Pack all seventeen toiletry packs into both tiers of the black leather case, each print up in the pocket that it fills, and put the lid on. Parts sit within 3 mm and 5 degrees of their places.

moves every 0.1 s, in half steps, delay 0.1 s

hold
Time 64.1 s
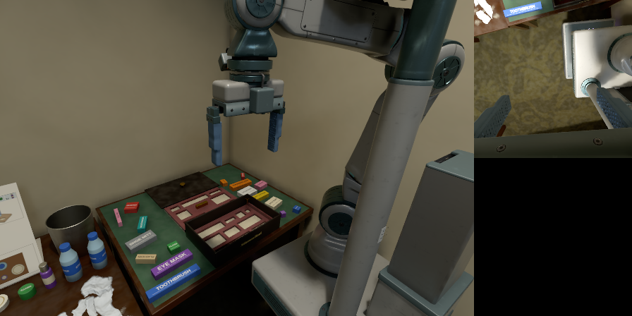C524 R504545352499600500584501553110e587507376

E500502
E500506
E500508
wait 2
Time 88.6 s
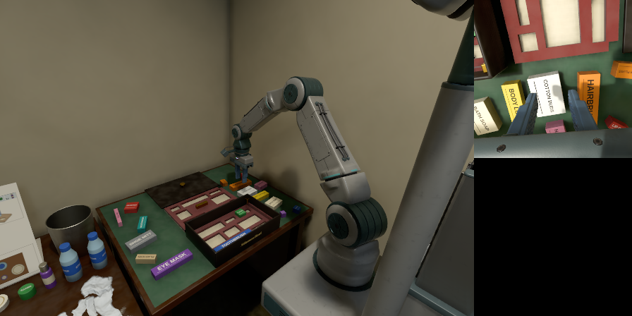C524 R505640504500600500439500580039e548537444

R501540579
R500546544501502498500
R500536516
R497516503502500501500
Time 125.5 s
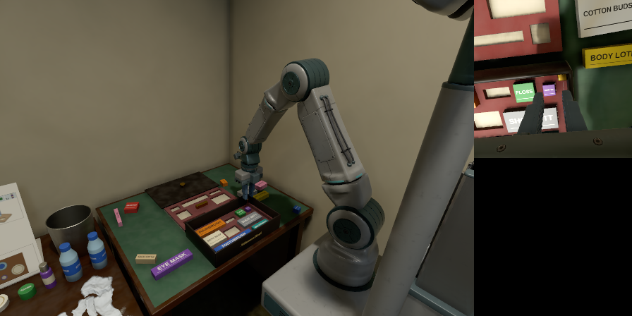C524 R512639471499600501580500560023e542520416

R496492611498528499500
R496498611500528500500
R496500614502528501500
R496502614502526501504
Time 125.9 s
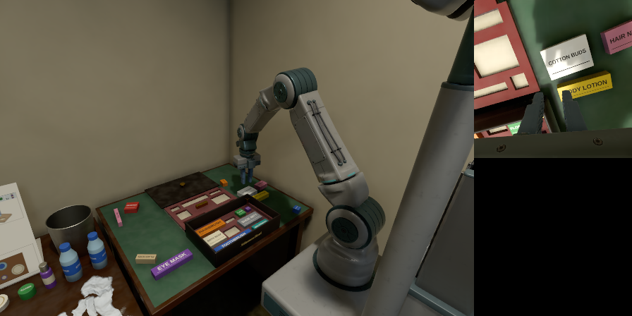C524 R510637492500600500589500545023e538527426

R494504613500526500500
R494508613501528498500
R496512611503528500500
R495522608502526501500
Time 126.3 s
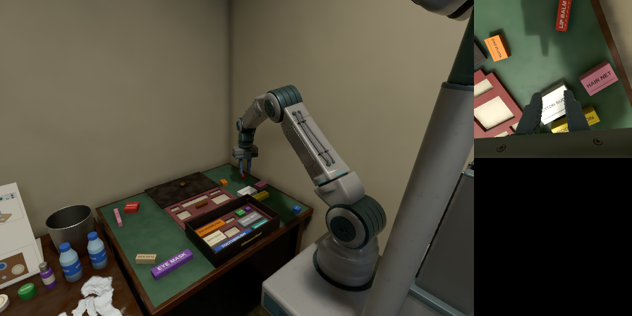C524 R509638517500600500597500526027e535542441

R496536604502524501500
R496546580502518501500
R497550544502510501500
R499538517502504501500
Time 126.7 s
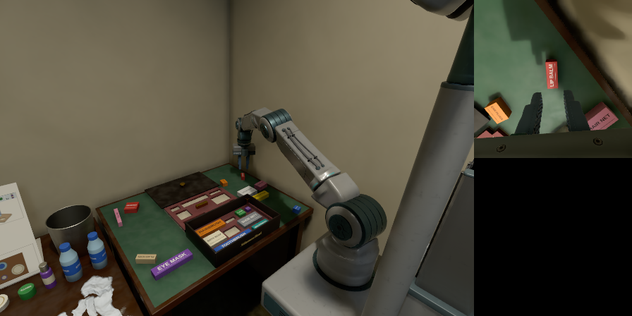C524 R509645538500600500600500509027e535564456

R498518506
hold
hold
hold
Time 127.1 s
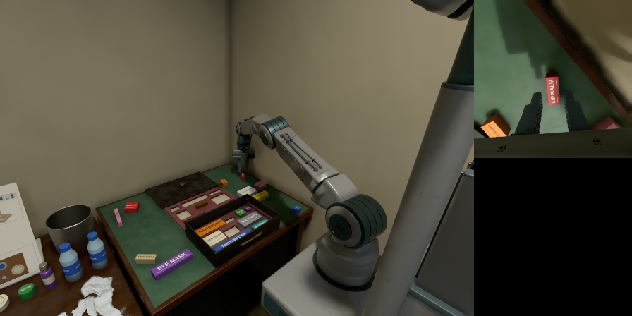C524 R508650540499600500600501507027e535569459

R500514500
R500526500
R500532500
R500526500
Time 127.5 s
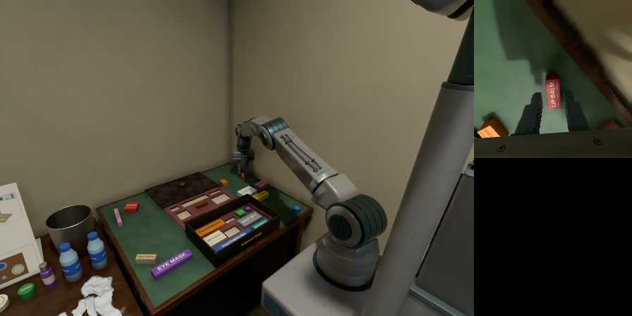C524 R508654540499600500600501507027e534571459

R500516500
R500508500
hold
R500502500
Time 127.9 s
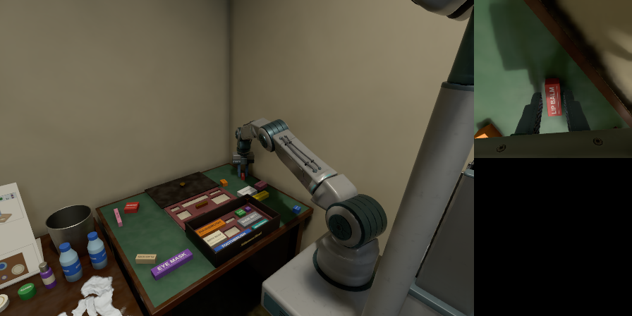C524 R508657540499600500600501507027e534572460

R500500500500500500483
hold
hold
hold
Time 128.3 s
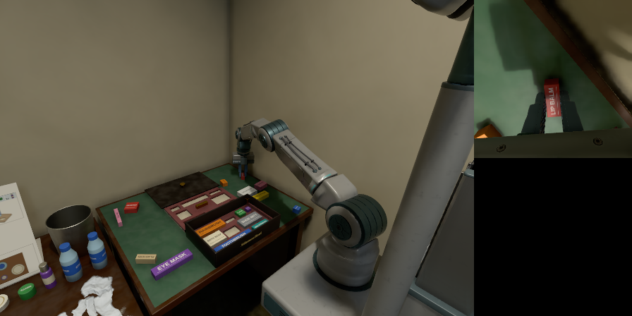C524 R508657540499600500600501507017e534572460

hold
R500500500500500500493
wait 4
R501480498500502500500
R501458493
R496436473500508500500
R491430448500516500500
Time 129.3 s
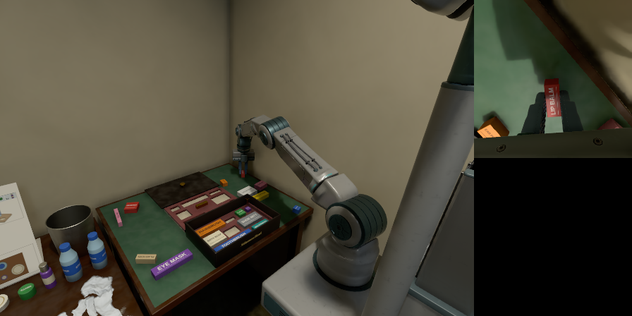C524 R508651539499600500600501505017e534569459

R486436426500522500500
R486452410498526499500
R486468402498528499500
R484478398498528499500
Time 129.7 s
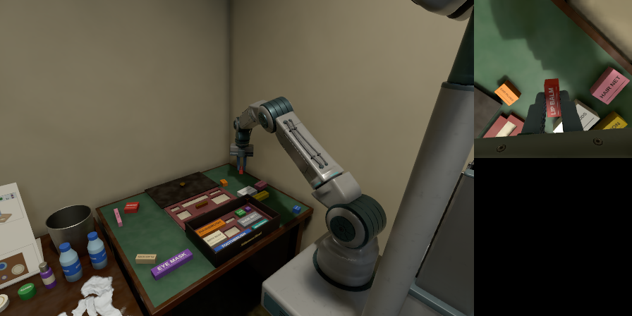C524 R505638519499600501599501485017e531545442

R484486395498530499500
R484492395498530499500
R484496395500530500500e486452423
R484498395500530500500
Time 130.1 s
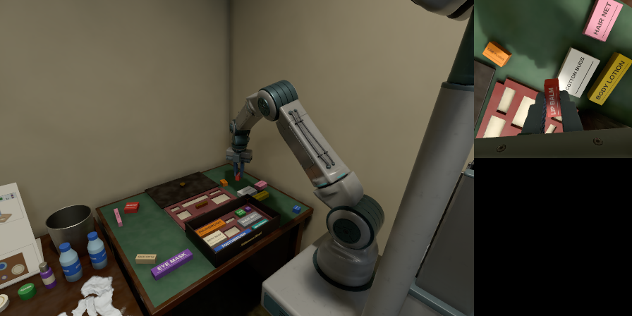C524 R501636497499600501593501463017e528533425

R482498396498530499500
R484500398497530500500
R484500398499532502500
R485500396500532500500
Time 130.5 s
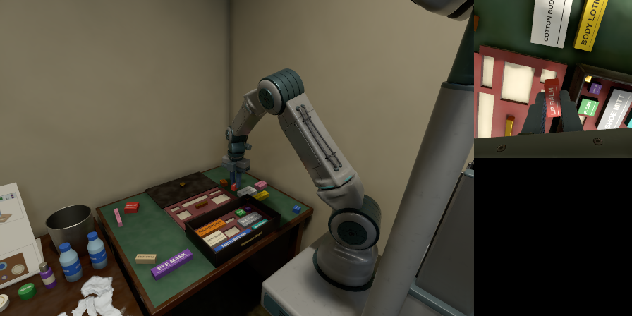C524 R498636474499600500582501442017e528525410

R484506395498530499500
R484516401498528499500
R486534418500524500500
R489550439500518500500
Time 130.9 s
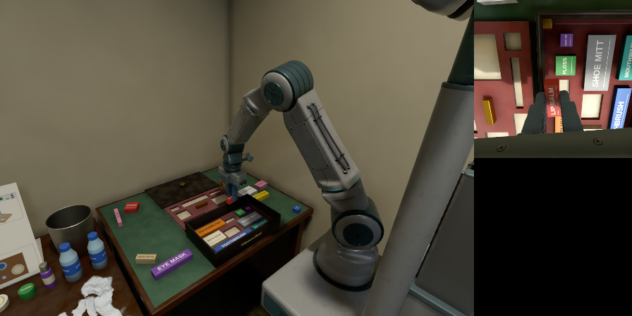C524 R495639455499600500569501428017e529521400

R494554466
R499546489
R501528498
R502508501500502500500
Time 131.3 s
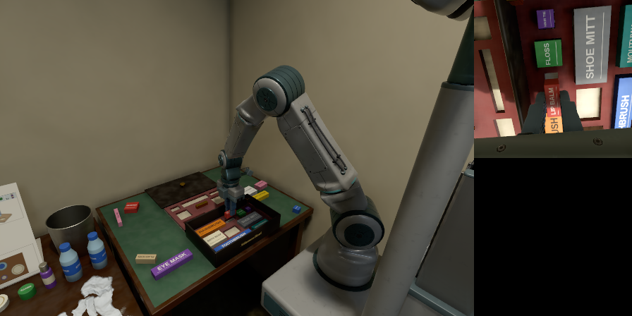C524 R494650449499600500565500424017e523524399

hold
hold
R499512502
R499524502
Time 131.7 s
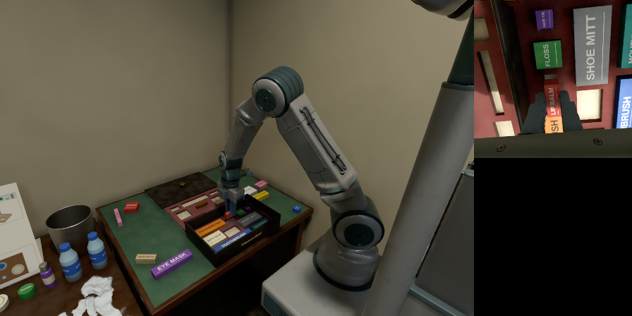C524 R494650449499600500564501423017e523524399

R499524502
R502518501
R503514500
R500512500
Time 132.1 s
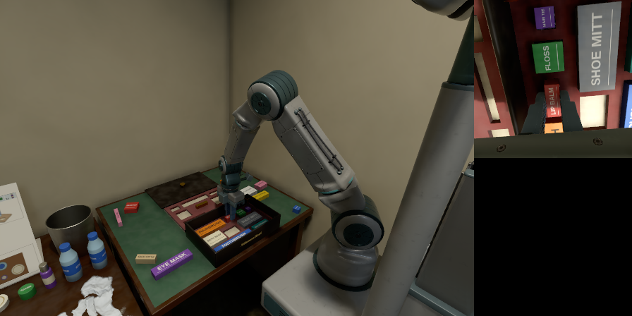C524 R494655449499600500564500424017e521527401

hold
R500502500
hold
hold
R500500500500498500510
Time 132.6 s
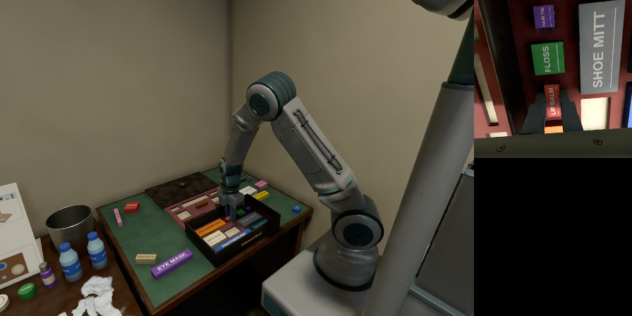C524 R494656449499600500564501424017e520527402

R500500500500498500506
hold
hold
R500488500
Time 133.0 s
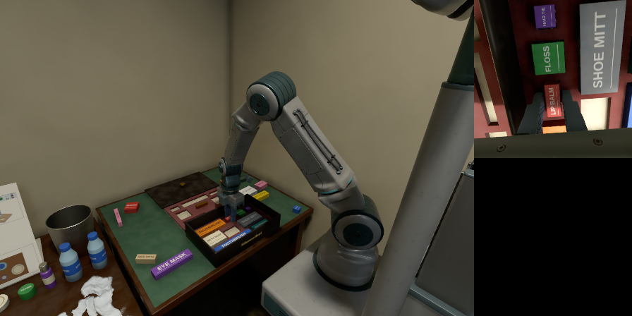C524 R494656449499600500565501424023e520527402

R502468501
R505444509
R514424524
R524430546500498500500
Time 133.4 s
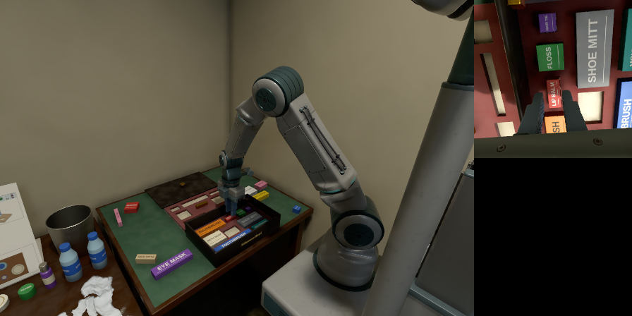C524 R495645451499600500565501424023e526522399

R537460571
R548486590500496500508
R552498596
R553500599500496500508
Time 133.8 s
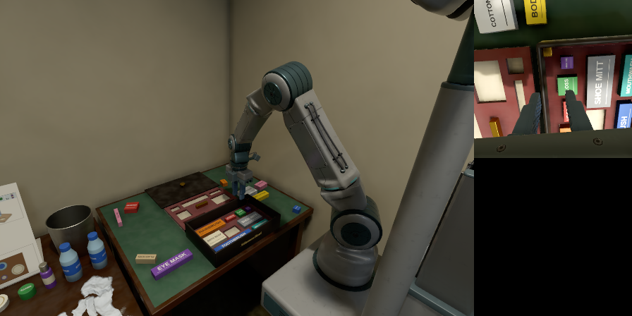C524 R505639469499600500567501426031e530523407

R553500599500494500500
R553500599500494500508
R554502597
R551506598500496500500
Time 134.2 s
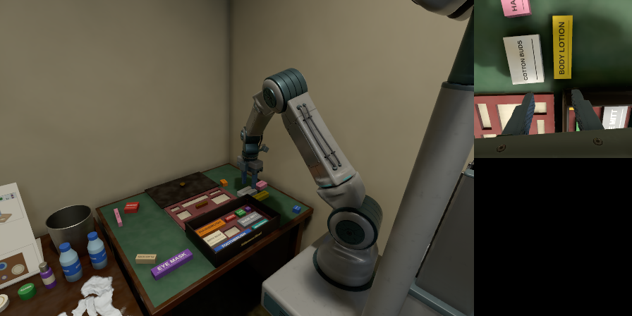C524 R516639491499600500569500428047e532528422

R551510598
R552518596503496500500
R551528592503496500500e508552569
R538536573500496500500
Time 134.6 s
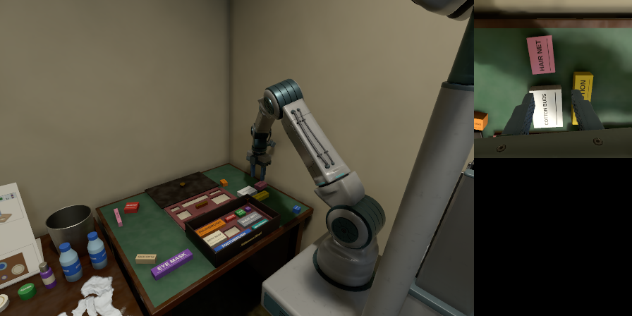C524 R527643512499600500572501430047e534538437

R522542542
R509534518
R502516504
hold
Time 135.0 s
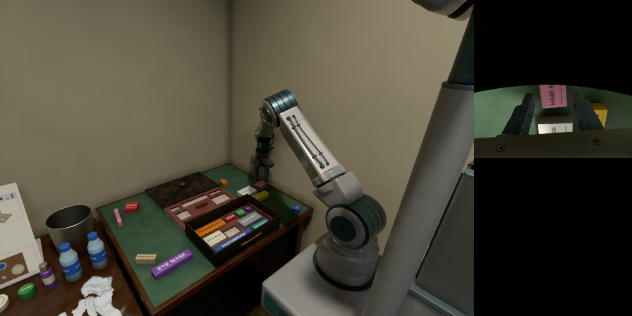C524 R530650518499600500573500431047e534544443

hold
hold
hold
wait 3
R501514498
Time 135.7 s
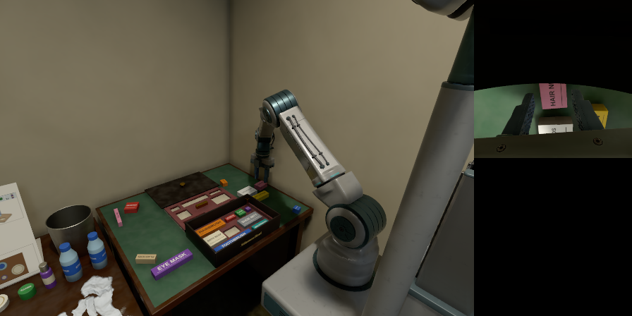C524 R530650518499600500572501431047e534544443

R501528498
R500530500
R500526500
R498518499
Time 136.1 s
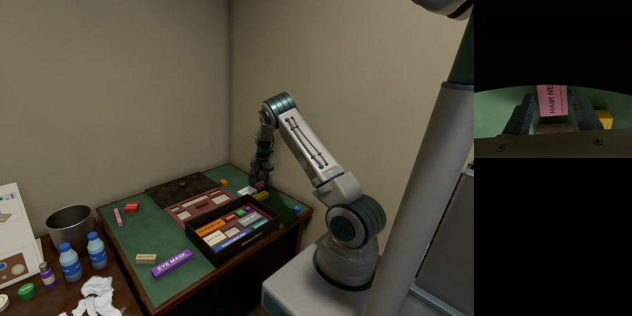C524 R530655517500600500572500431047e534546445

R498510499
hold
hold
R500500500500500500482
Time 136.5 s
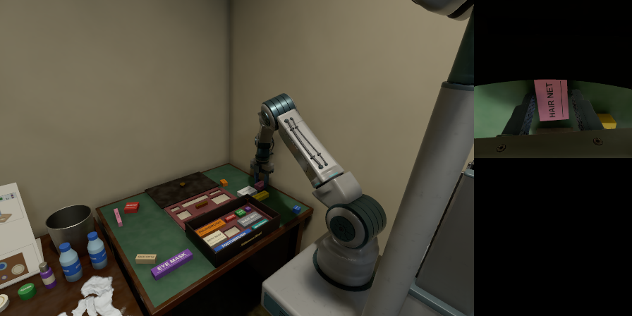C524 R530657517499600500572500431047e534547446

hold
hold
hold
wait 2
R500478500
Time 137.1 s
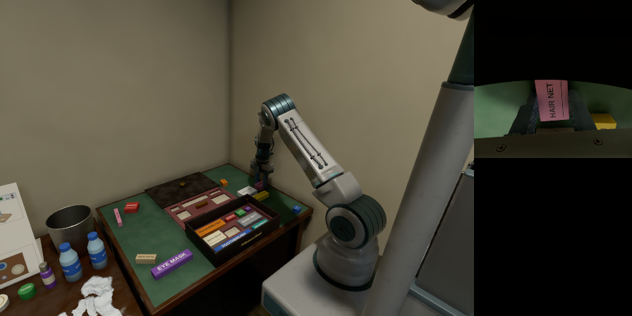C524 R530657517499600500572500431037e534547446

R497454495
R489434473
R480426446500502500500
R470438423500504500500
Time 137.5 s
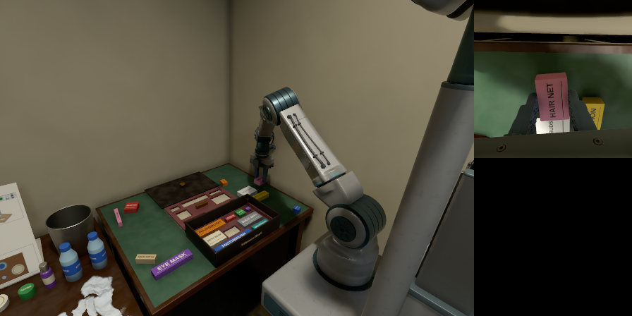C524 R528644512499600501572501431037e534538437

R464458410500504500500
R460476401498504499500
R458486397
R458496397498504499500
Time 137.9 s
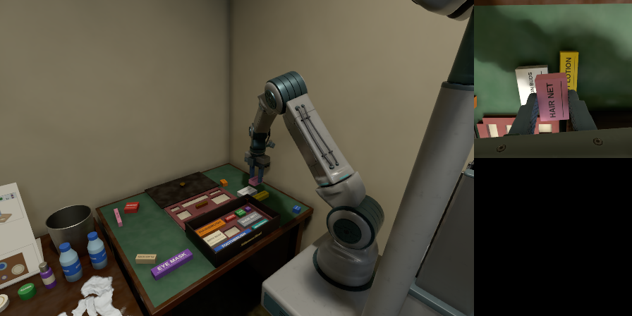C524 R521638493499600501570501429037e533529425

R458500397
R458500397500504500500
R458500397499504502500
R458502397499504502500
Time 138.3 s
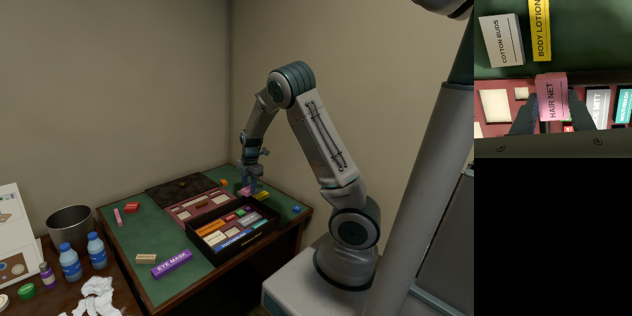C524 R510638468499600501568501427037e533520406

R458506397
R458510397498502499500
R460514398498504499500
R460524404500504500500
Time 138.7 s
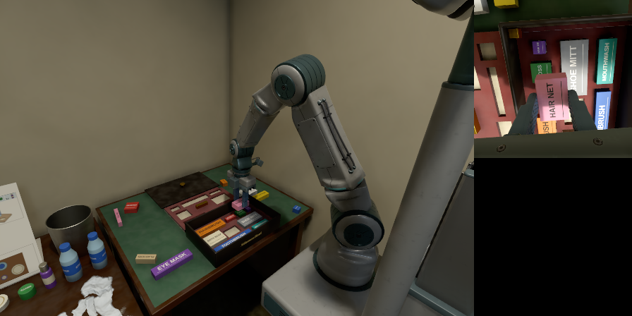C524 R503640448499600500566501425037e534517397

R464534412
R476542441499502502500
R489542470
R498526490
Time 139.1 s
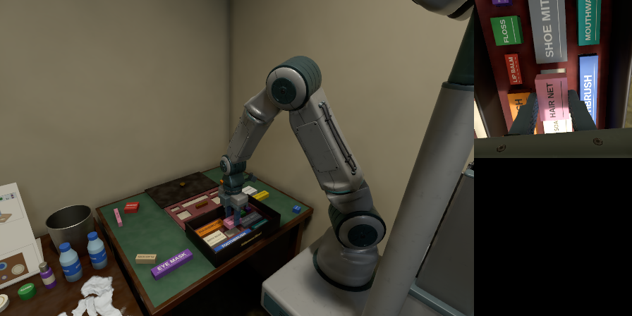C524 R496648432499600500565501424037e530518390

R498508499500500500500
hold
hold
hold
R500512500
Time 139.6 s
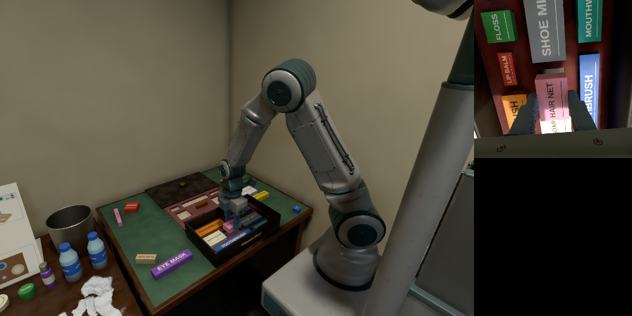C524 R496650432499600500565501424037e528520391

R500524500
R500524500
R503518500
R502514501
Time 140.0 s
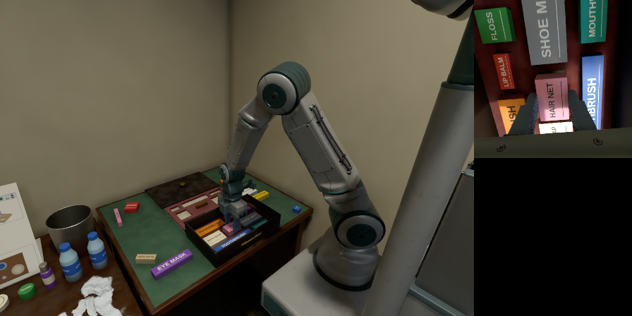C524 R496654432499600500565501424037e525522393

R500512500
hold
hold
R500500500
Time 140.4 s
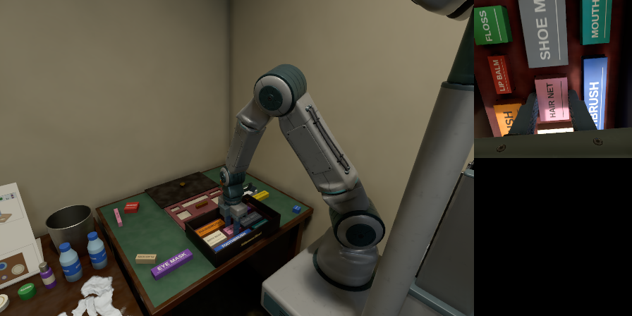C524 R496656432499600500565501424037e524523394

hold
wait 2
R500500500500500500510
R500500500500500500506
hold
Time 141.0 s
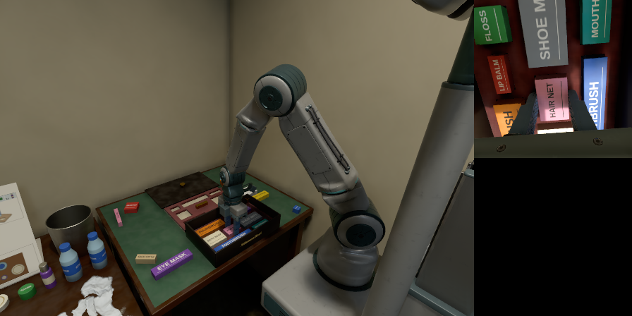C524 R496656432499600500565501424043e524523394

hold
R502490501
R500472503
R491452511
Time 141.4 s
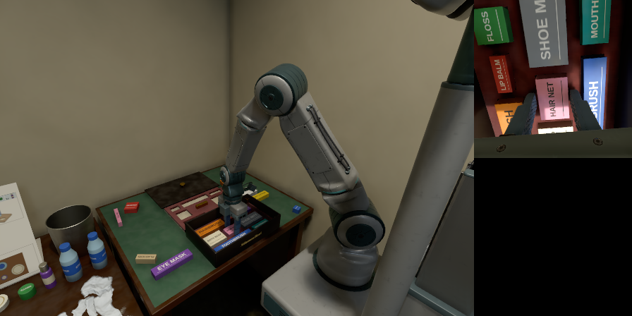C524 R496653432499600500565501424043e526521393

R476436529
R462438552500500500490
R451454568e481514510
R444474579500500500484
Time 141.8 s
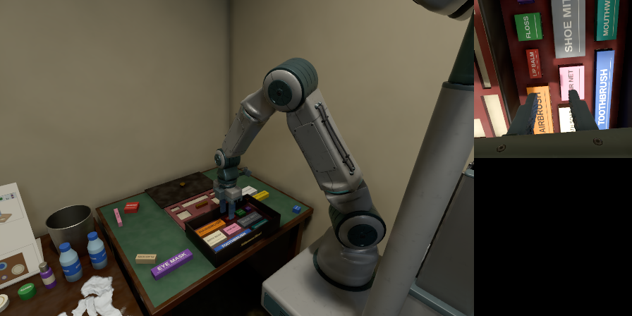C524 R490642440499600500565501424032e529519391

R439488582
R441498583500500500500
R439504582
R440512581
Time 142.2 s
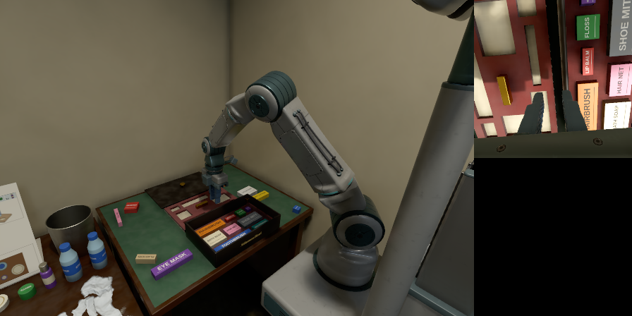C524 R475640460499600500565500424023e517530401

R444524576
R457534561
R475538533
R490530512
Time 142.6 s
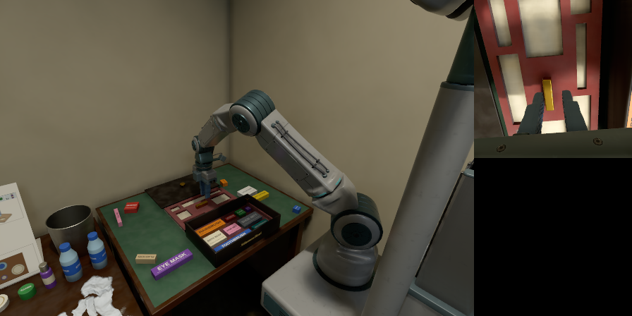C524 R466646472499600499565500424023e509542411

hold
hold
hold
R500518500
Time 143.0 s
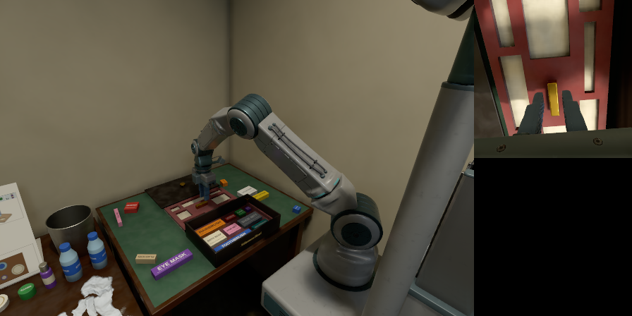C524 R466648473499600500565501424023e508543411

R500536500
R500538500
R500526500
R501516498
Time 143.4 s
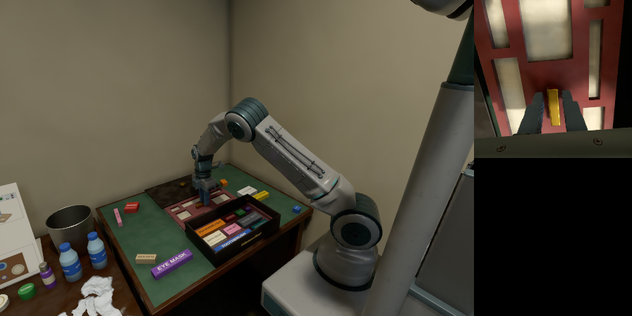C524 R465654473499600500565501424023e507545412

R500510500
hold
hold
R500500500500500500477
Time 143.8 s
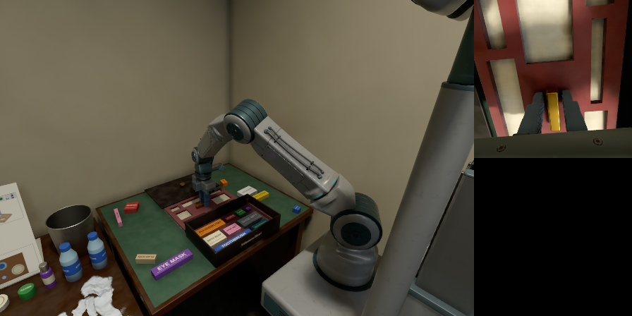C524 R465656473499600500565501424023e506546413

hold
hold
hold
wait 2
R500476500
